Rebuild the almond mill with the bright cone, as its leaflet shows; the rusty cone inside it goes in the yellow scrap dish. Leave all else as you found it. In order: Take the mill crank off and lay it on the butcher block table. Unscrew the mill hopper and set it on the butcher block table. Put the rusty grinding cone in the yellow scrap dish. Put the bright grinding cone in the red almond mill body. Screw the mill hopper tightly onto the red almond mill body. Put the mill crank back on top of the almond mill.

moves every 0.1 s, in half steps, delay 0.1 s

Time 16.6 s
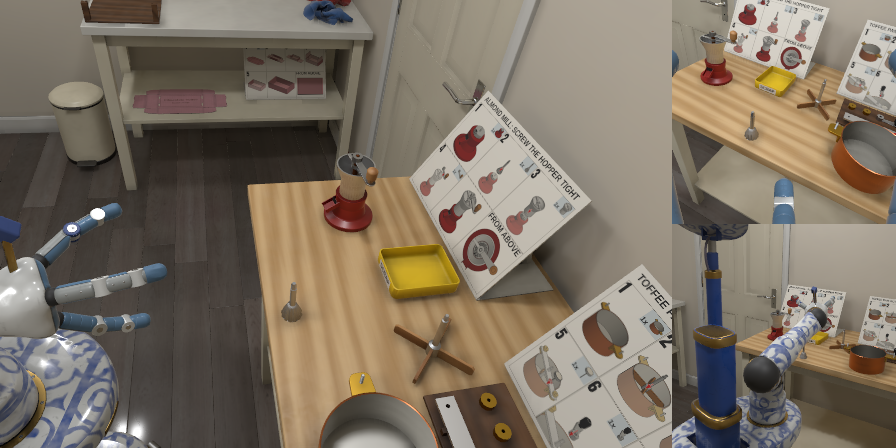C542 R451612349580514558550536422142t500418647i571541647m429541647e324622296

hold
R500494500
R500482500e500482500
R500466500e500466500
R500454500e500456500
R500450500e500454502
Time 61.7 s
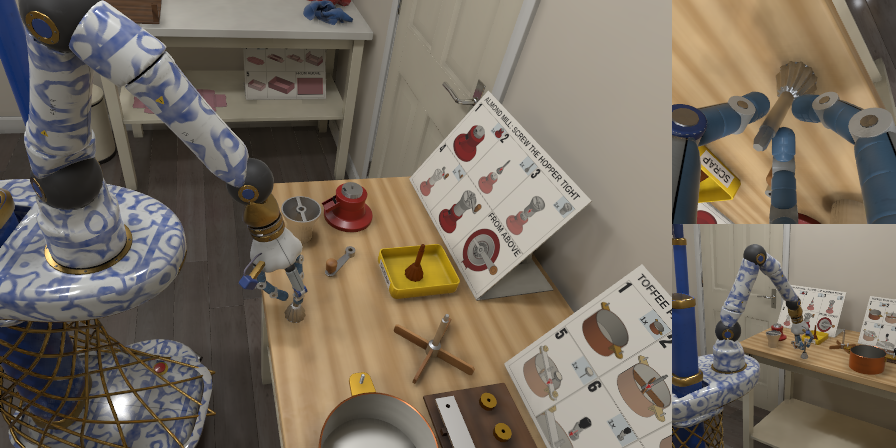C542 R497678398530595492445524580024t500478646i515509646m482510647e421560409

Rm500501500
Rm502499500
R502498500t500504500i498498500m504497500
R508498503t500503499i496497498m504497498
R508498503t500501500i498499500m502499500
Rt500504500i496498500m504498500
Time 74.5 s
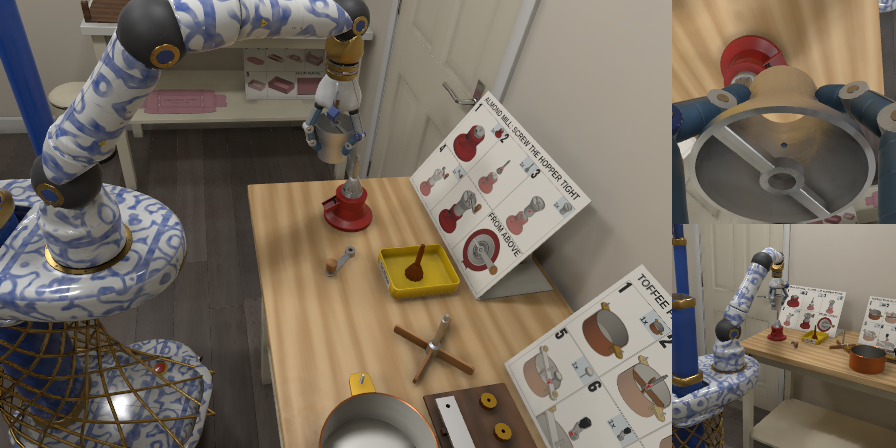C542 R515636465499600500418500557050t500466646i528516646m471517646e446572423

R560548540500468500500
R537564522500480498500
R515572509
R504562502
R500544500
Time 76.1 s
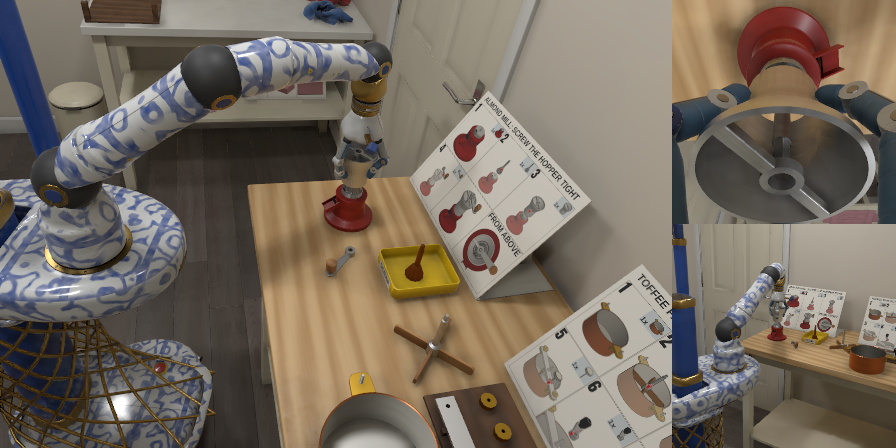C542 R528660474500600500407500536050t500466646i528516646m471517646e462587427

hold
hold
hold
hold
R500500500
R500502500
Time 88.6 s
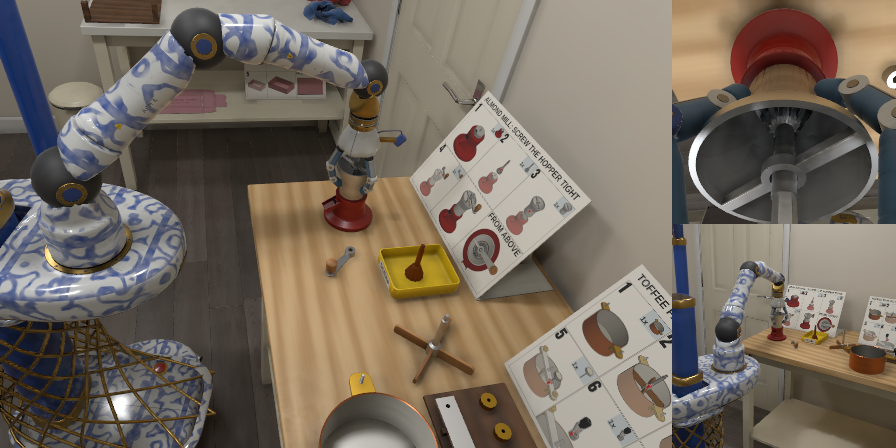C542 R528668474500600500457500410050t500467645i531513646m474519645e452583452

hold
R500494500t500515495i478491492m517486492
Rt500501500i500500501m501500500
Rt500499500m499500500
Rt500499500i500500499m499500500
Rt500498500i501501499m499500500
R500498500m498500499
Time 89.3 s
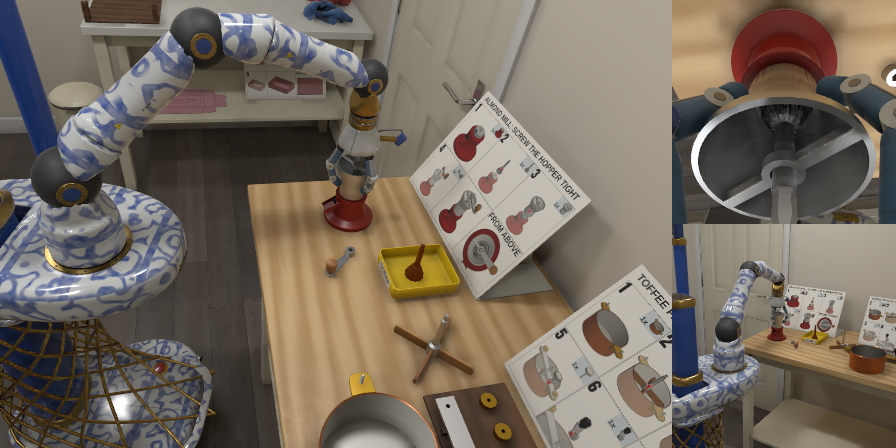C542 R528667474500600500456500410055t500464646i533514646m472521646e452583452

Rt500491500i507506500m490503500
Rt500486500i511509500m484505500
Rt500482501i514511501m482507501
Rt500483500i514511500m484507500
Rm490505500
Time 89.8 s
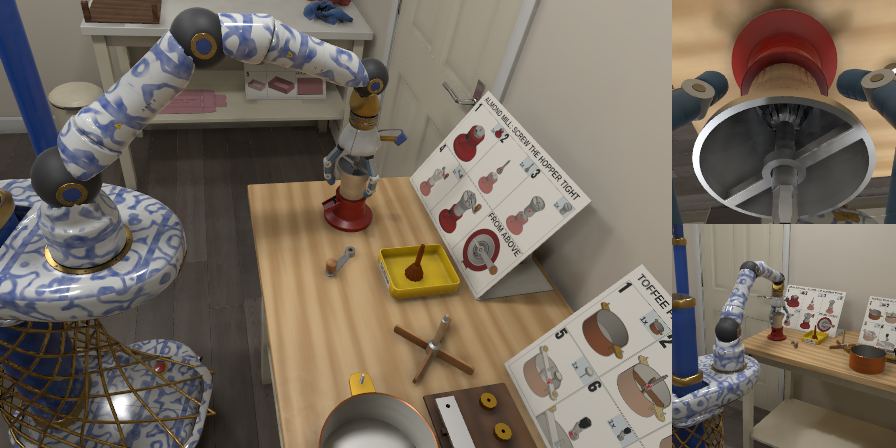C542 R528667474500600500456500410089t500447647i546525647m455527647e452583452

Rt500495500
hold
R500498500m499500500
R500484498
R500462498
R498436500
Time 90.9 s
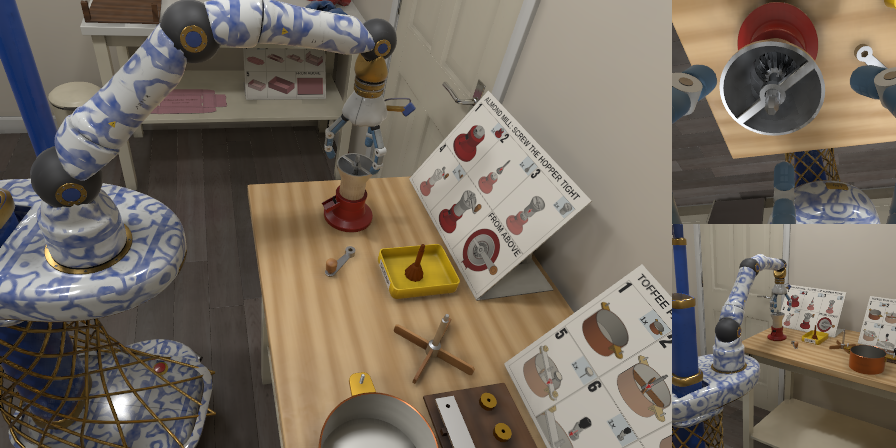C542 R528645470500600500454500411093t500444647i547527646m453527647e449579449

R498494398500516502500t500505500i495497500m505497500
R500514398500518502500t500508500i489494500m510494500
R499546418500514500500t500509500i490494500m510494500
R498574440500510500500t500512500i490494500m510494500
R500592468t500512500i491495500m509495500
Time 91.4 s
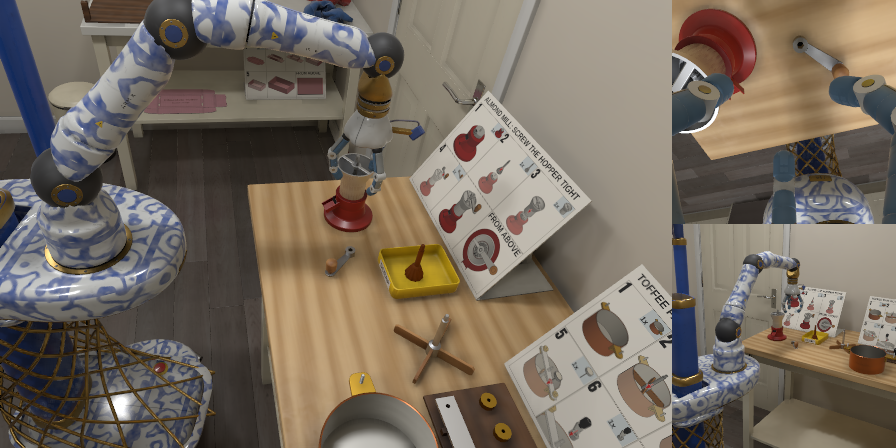C542 R528646446500600501442501419069t500455647i536521647m464521647e447574440

R503602488498502500500t500510500i496498500m505497500
R500600498i497498500m504498500
R498592502t500506498i492495497m509495497
R500570500t500501500i499499500m501499500
R500548500
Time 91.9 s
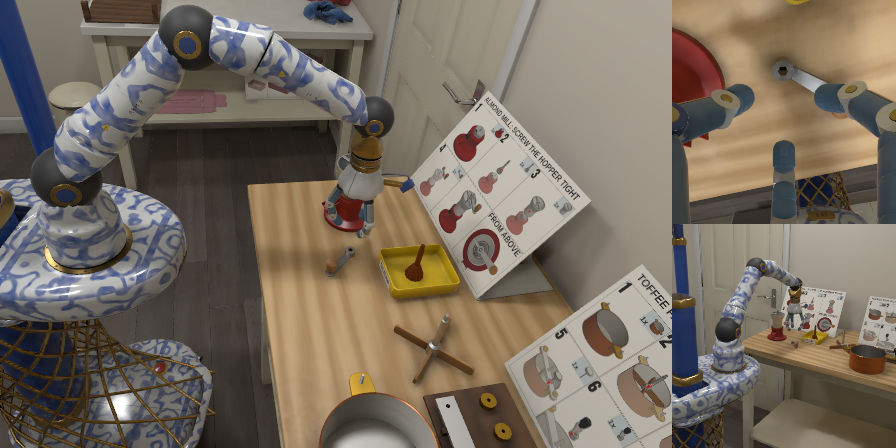C542 R527672441499600500440500420045t500469646i526515646m474515646e452579440

R500526500
hold
hold
hold
R500512502500502500500
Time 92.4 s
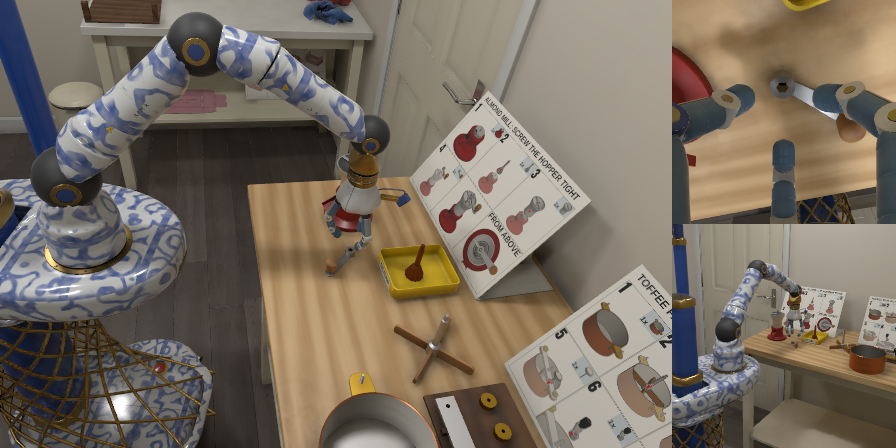C542 R528679441500600500440500420046t500469647i527515646m473515647e454581441

R502528502500504500500t500503500i498499500m503499500
R502540502t500505500i496498500m505498500
R502546500500502500500t500505500i496498500
R500538500t500505500i496498500m504497500
R500528500t500504500i496498500m503498500
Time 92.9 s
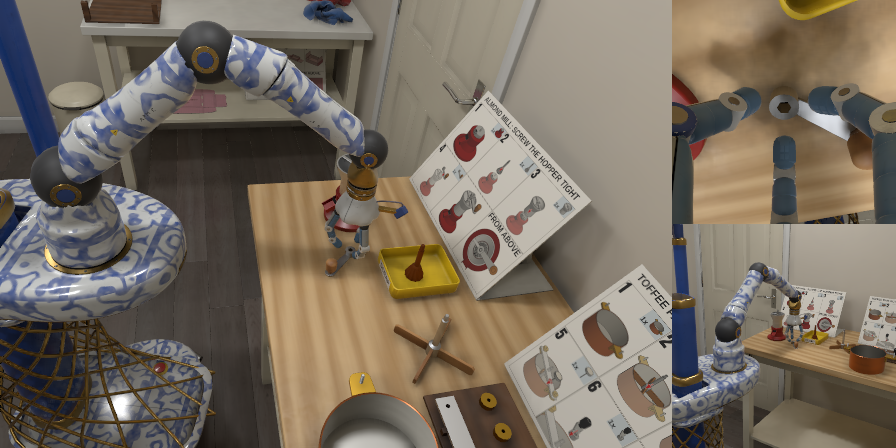C542 R528688442499600500438499421037t500474647i524514646m477514647e457584442

R500514500t500508497i490494496m510494496
Rt500501500i499499500m501499500
Ri501500501
Rt500500501i501501502m499501502
Rt500504501i497499501m503498501
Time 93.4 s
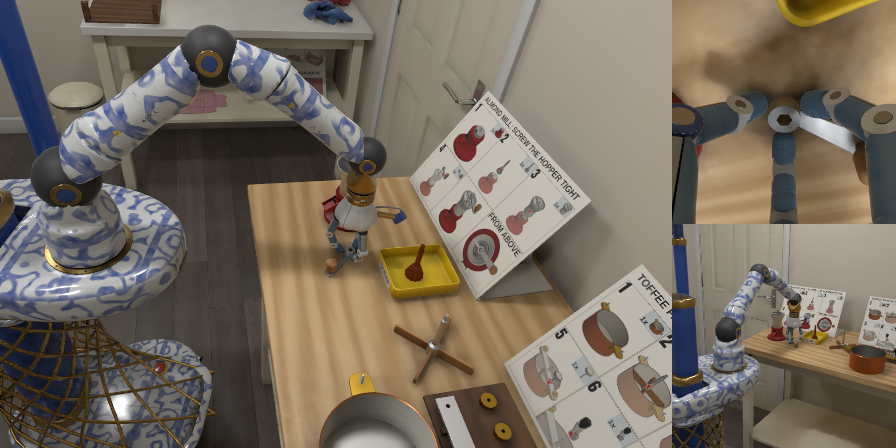C542 R528691442500600500438500421028t500478646i520511646m481511646e458586442

Rt500505500i496498500m504498500
Rt500504500i495497500m504498500
Rt500504498i495497497m506497497
Rt500511495i486492493m514492493
Rt500514493i483490490m517490490
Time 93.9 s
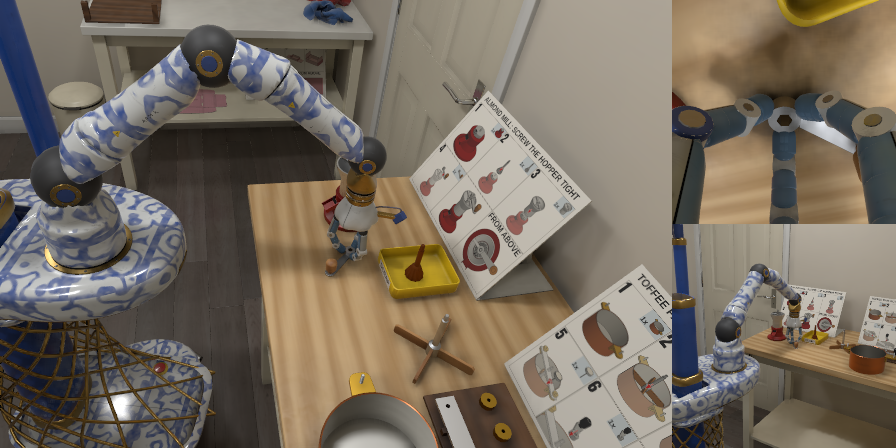C542 R528691442500600500438500421017t500484646i514508646m486508646e458586442

Rt500516492i481489488m520489488
Ri481489488
hold
Rt500514493i482490489m518489489
R500496500t500513494i483490490m517490490
R498480500
R498460500i484490490m516490490
R498436500t500512494i485491491m516490491
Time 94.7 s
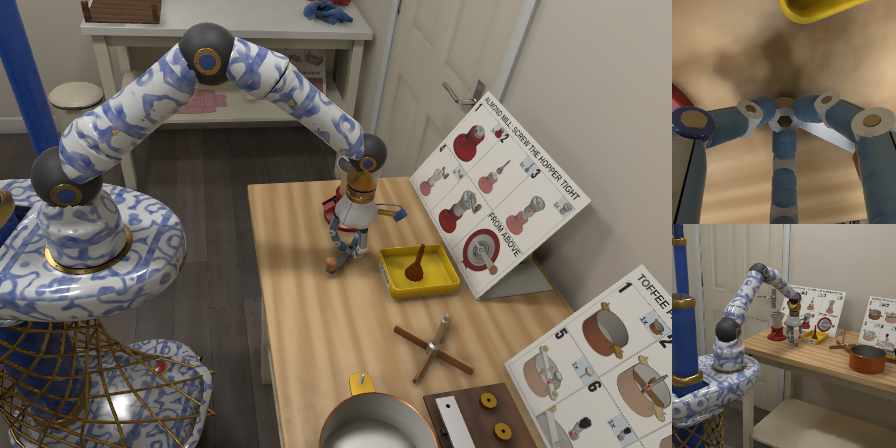C542 R528688442500600500438500421014t500485646i514508645m487508646e458585442

R500416500i485491492m515491491
R500402500t500511494i486492492
R500398500t500511495m514491492
R500396500t500510495
R500396500500498500500
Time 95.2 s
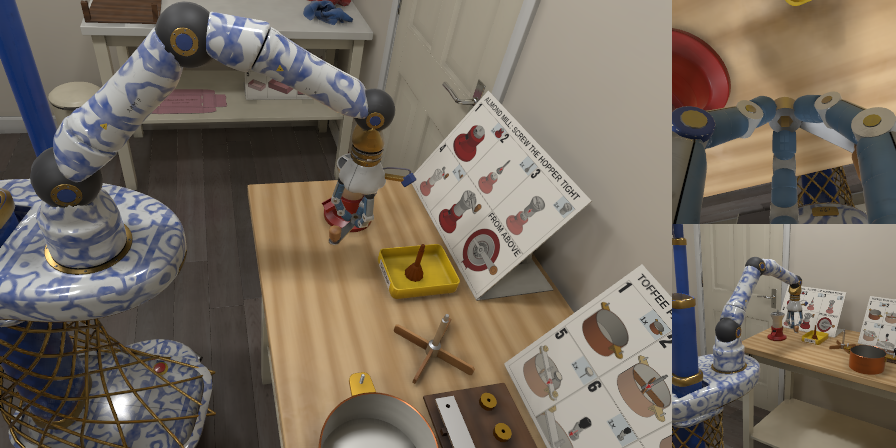C542 R528664442500600500438500421015t500485646i514508646m487508646e451577441

R499396508500490500500
R499402520500478502500i487492493m514492492
R499424544500452502500
R500448568500424500500
R501472584500408500500
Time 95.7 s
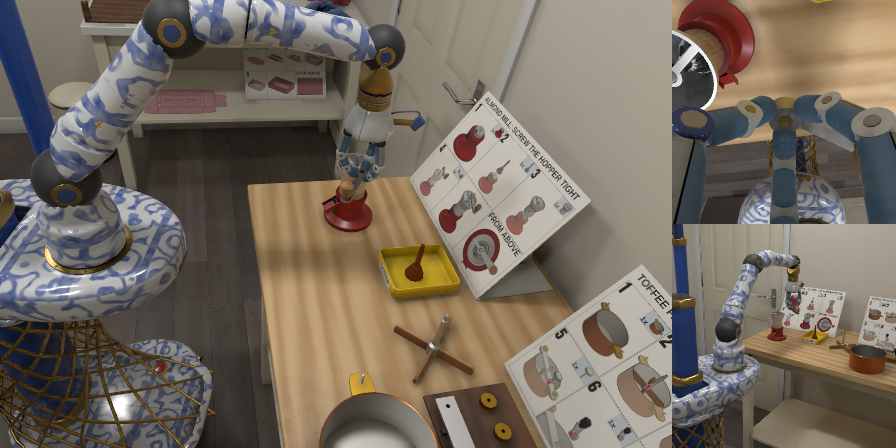C542 R528639449500600500461500408015t500485646i514508646m487508646e446574440

R500492588498404502500
R501502584500408500500
R501504576500418500500
R498506556500438500500
R500508538502458500500
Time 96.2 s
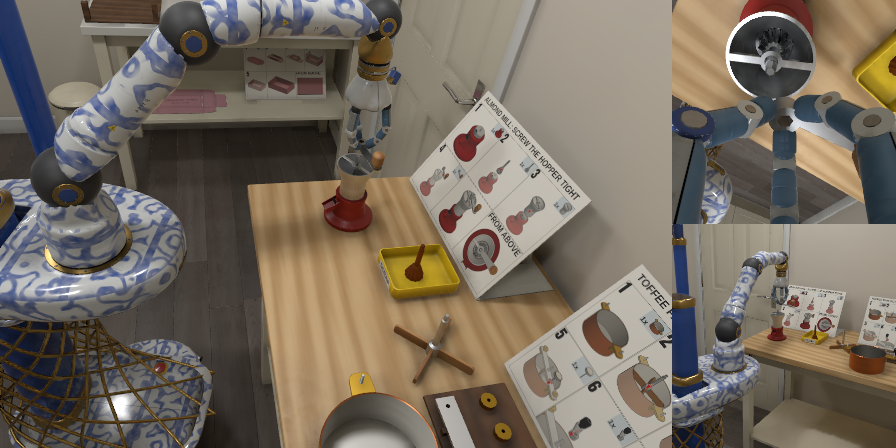C542 R528638471500600499542499409015t500485646i514508646m487508646e450579445

R499506518502478500500
hold
hold
hold
R502516498494504498500
R502534500490506495500
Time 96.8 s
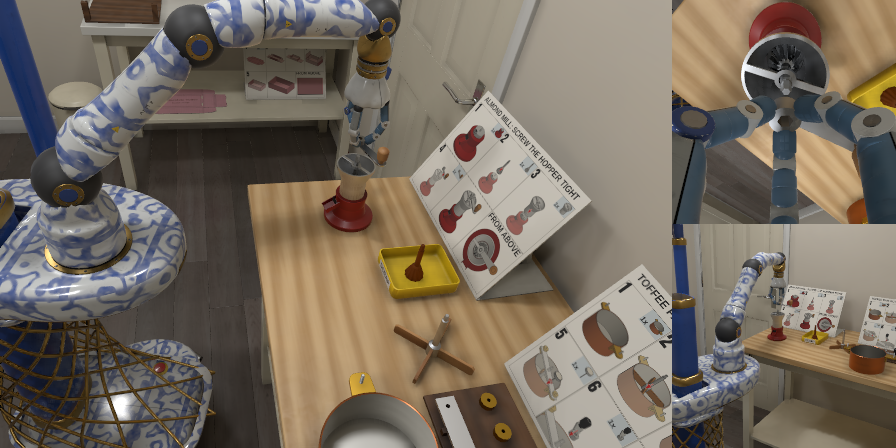C542 R528639474500600500554500416015t500485646i514508646m487508646e452580447

R500536500492506496500
R498528500
R498522500
R500518500498500500500
R500516500
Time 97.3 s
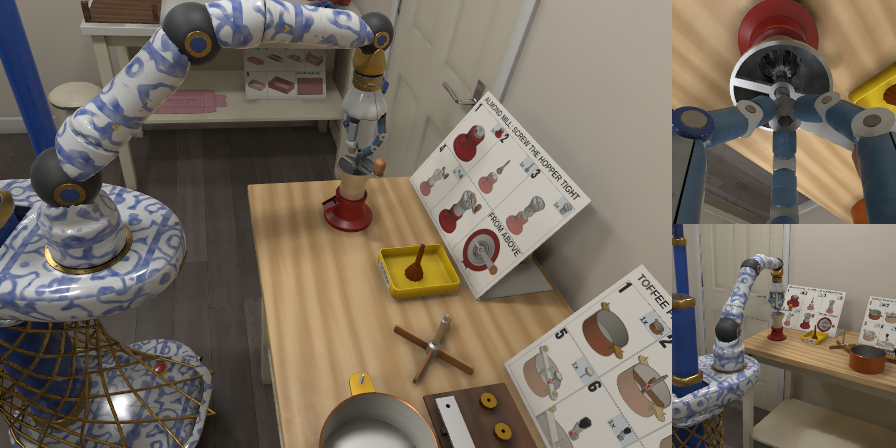C542 R528647474502600495551495414015t500485646i514508646m487508646e451580449

R500514500
R500508498
hold
hold
R500500500
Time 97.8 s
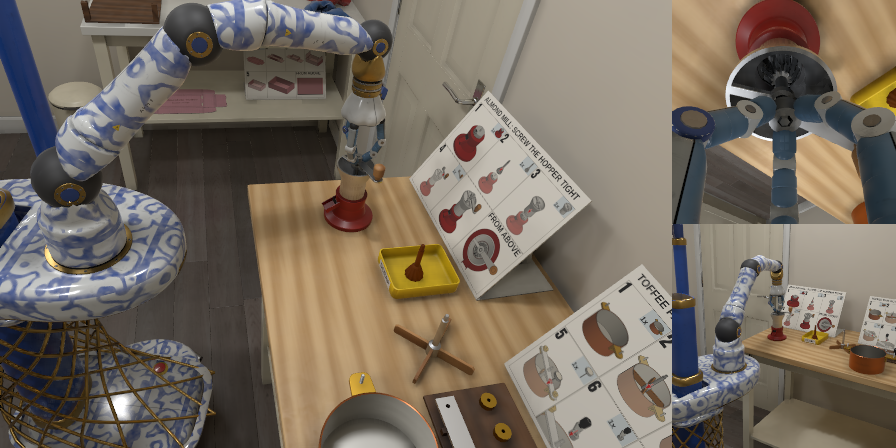C542 R528650474502600494551494414015t500485646i514508646m487508646e451581449

hold
hold
R500502500
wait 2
Rt500505498i493496497m507496497
Rt500499500i499500500m501500500
Ri501500500m499500500
Rt500499500i501501500m499501500
Rt500498500i502501500m498501500
Rt500498500i502501500m498501500
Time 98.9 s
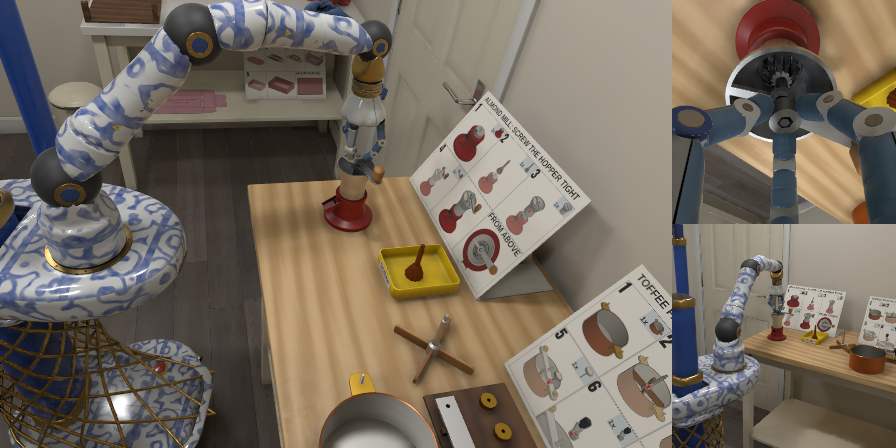C542 R528650474502600494551494414018t500483646i515509646m485509646e451581449

Rt500492500i506503500m493504500
hold
hold
Ri502501500
R500490500t500495500i505503500m495502500
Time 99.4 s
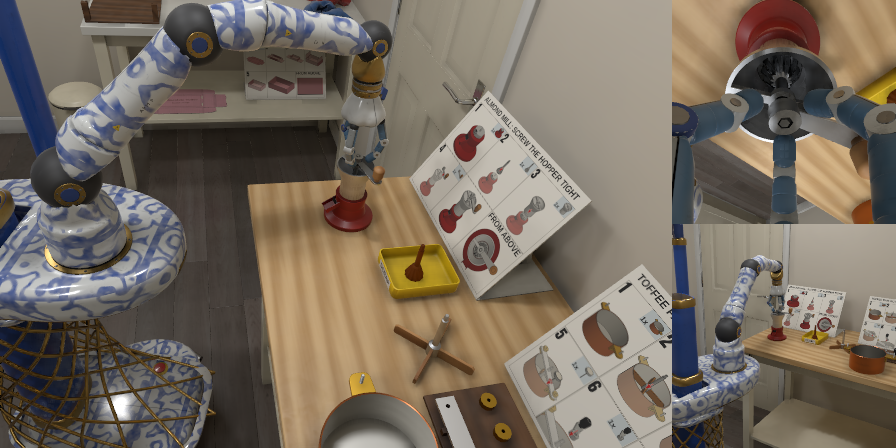C542 R528650474502600494551494414034t500475646i521512646m479513646e451581449

R500472500m496502500
R498450500t500495500i505503500m495502500
R496430498500498498500t500495500i504502500m496502500
R484418493502492494500t500495500i505503500m495503500
R465416486507482488500t500496500
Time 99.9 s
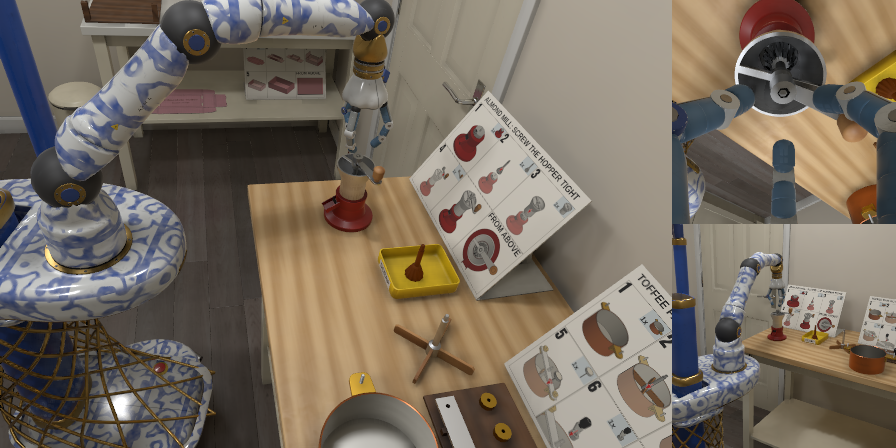C542 R528638474504600495552493415048t500468646i527516646m473516647e450580449

R445424479509474483500t500495500i505502500m496503500
R432440472509466479500t500495500i504502500m496503500
R428454471508464476500t500495500i505503500m495503500
R432464474508466476500t500496500m496502500
R445472479505472480500t500496500i504502500m496502500
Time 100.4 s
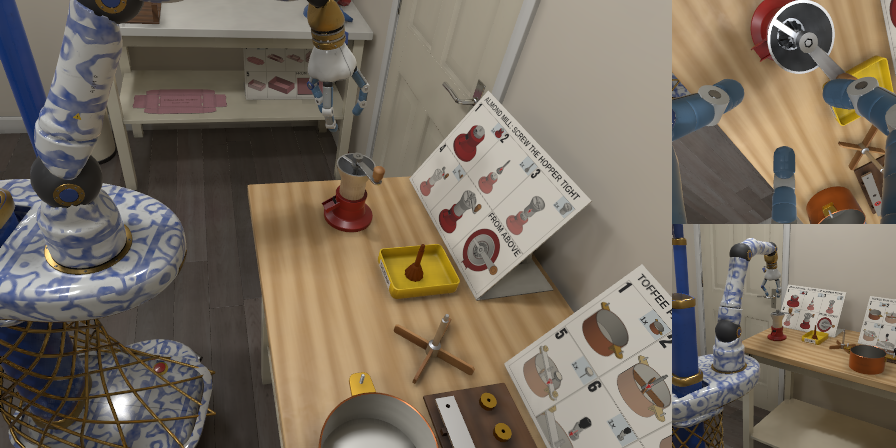C542 R512621468523597506572487432063t500460646i534520646m466520647e425561437

R463480484503482486500
R478488493501490492500
R490494497
hold
hold
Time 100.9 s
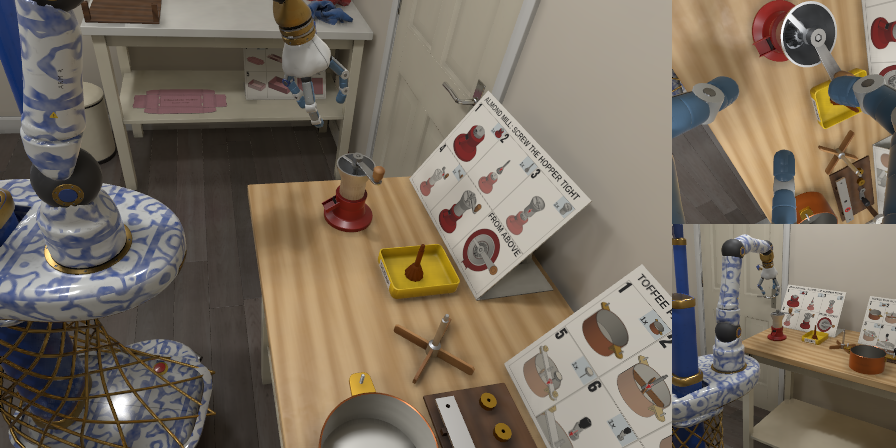C542 R505617465531594511579481441069t500457646i537521646m463521647e409556429

hold
hold
hold
hold
hold
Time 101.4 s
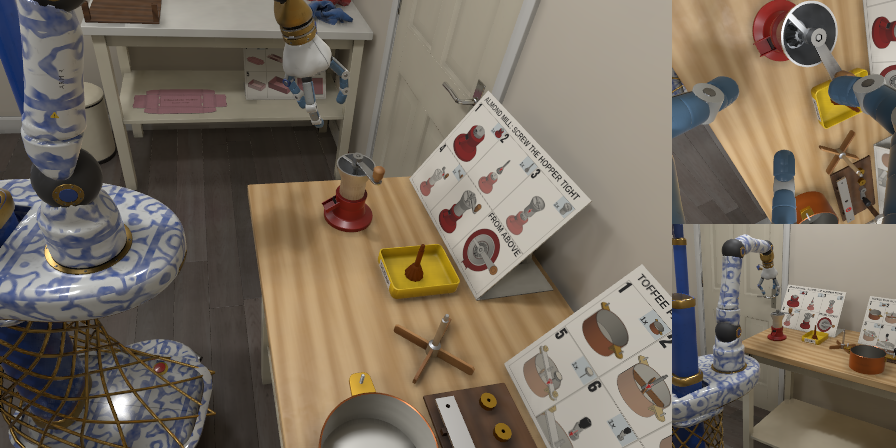C542 R505618465531594511579481441069t500457646i537521646m463521647e409556429

hold
hold
hold
hold
hold
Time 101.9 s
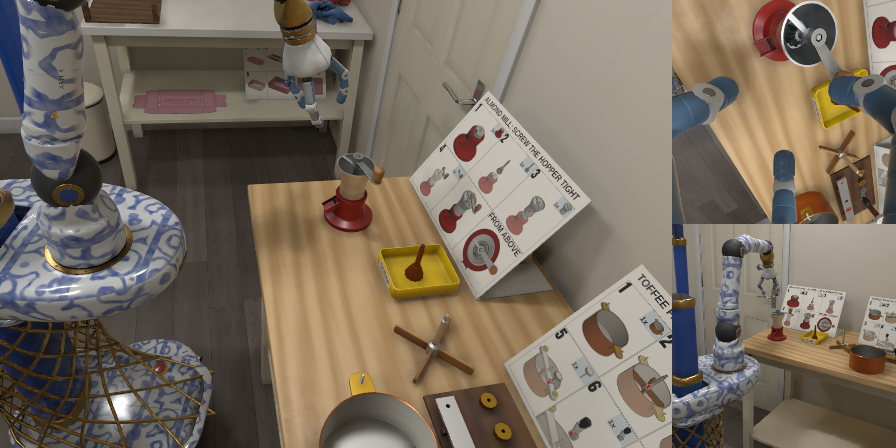C542 R505618465531594511579481441069t500457646i537521646m463521647e409556429

done
